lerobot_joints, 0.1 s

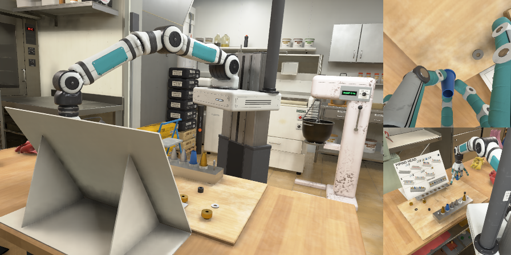R joints -14 71 49 0 60 -21, 759 172 67, 0 0 -100, 83 56 0, 19, tips 0 -15 147, 98 -31 141, 11 15 147, -11 15 146, -98 -32 140. Torso joints 821. Base. Camera 830 1071 361, -48 -85 -19, -87 48 6
{"j1.pos": -13.7, "j2.pos": 70.7, "j3.pos": 49.2, "j4.pos": 0.0, "j5.pos": 59.8, "j6.pos": -20.7, "grip.pos": 12, "thumb_x.pos": 0.0, "thumb_y.pos": -15.2, "thumb_z.pos": 146.6, "index_x.pos": 97.6, "index_y.pos": -31.5, "index_z.pos": 140.7, "middle_x.pos": 10.9, "middle_y.pos": 14.7, "middle_z.pos": 146.6, "ring_x.pos": -10.8, "ring_y.pos": 14.7, "ring_z.pos": 146.4, "little_x.pos": -98.0, "little_y.pos": -31.8, "little_z.pos": 140.2, "t1.pos": 821.1, "forward.pos": 0.0, "left.pos": 0.0, "turn_left.pos": 0.0}

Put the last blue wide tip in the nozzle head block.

{"j1.pos": -14.7, "j2.pos": 61.5, "j3.pos": 63.7, "j4.pos": 0.0, "j5.pos": 54.7, "j6.pos": -19.7, "grip.pos": 2, "thumb_x.pos": 0.0, "thumb_y.pos": -4.5, "thumb_z.pos": 140.9, "index_x.pos": 90.7, "index_y.pos": -29.5, "index_z.pos": 144.7, "middle_x.pos": 5.3, "middle_y.pos": 7.3, "middle_z.pos": 141.9, "ring_x.pos": -5.4, "ring_y.pos": 7.3, "ring_z.pos": 141.7, "little_x.pos": -90.9, "little_y.pos": -29.8, "little_z.pos": 144.2, "t1.pos": 821.1, "forward.pos": -0.2, "left.pos": 0.0, "turn_left.pos": 0.0}
